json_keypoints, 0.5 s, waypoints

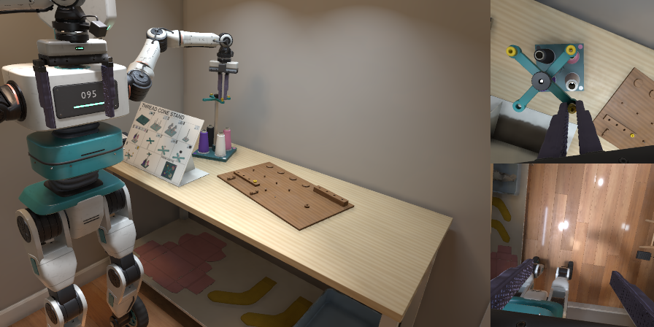R 410 -162 458, 0 0 -100, 0 -100 0, 128. L 52 719 318, 0 -1 -100, 87 50 0, 14. Base. Camera 1185 -557 701, -56 73 -39, 78 63 6
{"right": {"points": [409.5, -162.2, 577.6, 409.7, -88.1, 457.7, 409.4, -236.1, 457.5]}, "left": {"points": [52.0, 719.5, 438.0, 66.5, 727.1, 318.0, 37.3, 710.5, 318.1]}, "base": [0.0, 0.0, 0.000]}

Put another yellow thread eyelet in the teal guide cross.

{"right": {"points": [409.5, -162.1, 577.6, 409.7, -88.0, 457.7, 409.4, -236.0, 457.5]}, "left": {"points": [51.9, 719.4, 431.4, 71.8, 730.5, 311.3, 31.5, 707.2, 311.5]}, "base": [-0.5, 0.0, 0.000]}
